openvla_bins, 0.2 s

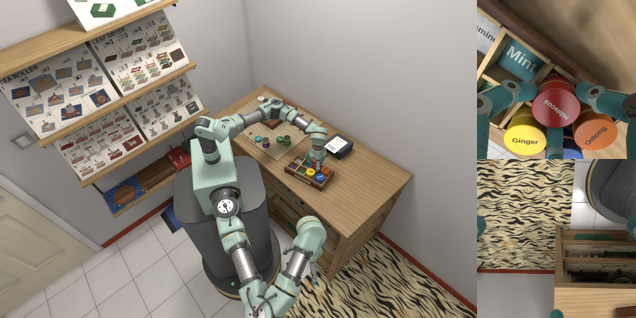R 255 372 1018, 14 63 76, -16 -75 65, 142, tips 0 -82 147, 71 41 147, -71 41 147. L 430 32 1514, 15 64 75, 88 -44 20, 47, tips 0 30 146, 26 -15 146, -28 -18 146. Base. Camera 1306, -14 -63 -76

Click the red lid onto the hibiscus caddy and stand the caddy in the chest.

128 128 128 128 128 128 255 128 128 128 128 128 128 128 128 128 128 128 128 128 128 128 98 128 132 128 131 126 128 125 126 128 128 128 128
